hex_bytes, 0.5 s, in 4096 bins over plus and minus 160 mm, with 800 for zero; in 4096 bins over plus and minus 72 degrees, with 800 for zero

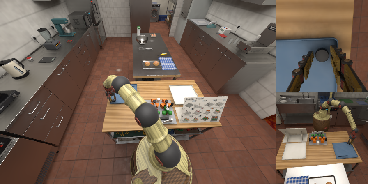R -298 937 623, 0 100 1, -100 0 -5, 41. Base. Camera 1791, 0 78 62, 100 -1 0

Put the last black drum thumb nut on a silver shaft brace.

7FA7FE7FD800800800FD4800800800
